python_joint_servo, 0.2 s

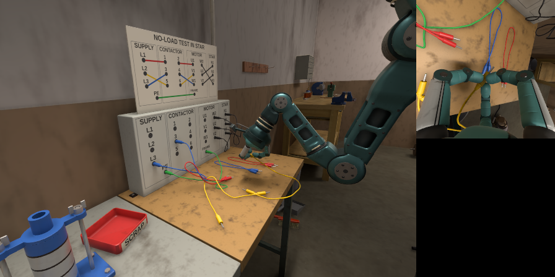R joints -2 9 131 15 -107 105, 480 -22 101, 40 -41 -82, -32 -90 29, 9, tips 0 -14 136, 9 5 136, -13 8 136. Torso joints 589. Base. Camera 194 667 381, 55 -79 -27, -82 -57 -4
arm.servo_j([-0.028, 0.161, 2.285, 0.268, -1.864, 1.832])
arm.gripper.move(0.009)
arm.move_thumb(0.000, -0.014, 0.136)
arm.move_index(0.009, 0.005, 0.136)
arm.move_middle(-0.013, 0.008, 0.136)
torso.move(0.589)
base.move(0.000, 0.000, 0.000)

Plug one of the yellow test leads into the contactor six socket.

arm.servo_j([-0.012, 0.285, 2.129, 0.379, -1.871, 1.650])
arm.gripper.move(0.000)
arm.move_thumb(0.000, -0.009, 0.132)
arm.move_index(0.008, 0.004, 0.136)
arm.move_middle(-0.008, 0.002, 0.132)
